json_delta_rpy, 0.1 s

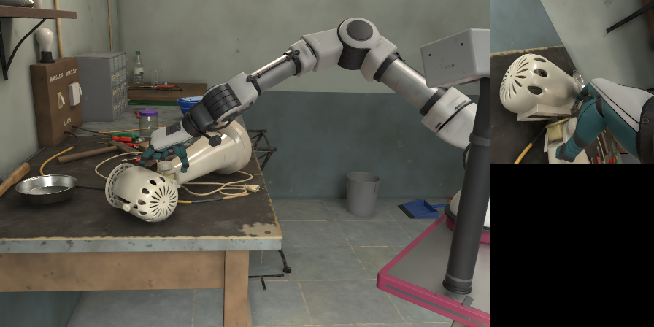R 935 316 102, 42 -18 -89, 59 80 12, 63, tips 14 -7 122, 13 98 124, 7 44 74, -10 40 66. Camera 87 990 457, 62 -73 -30, -76 -65 3

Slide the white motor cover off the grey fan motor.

{"arm": {"position": {"x": 0.0, "y": -0.1, "z": 0.0}, "grip": 0.64}}
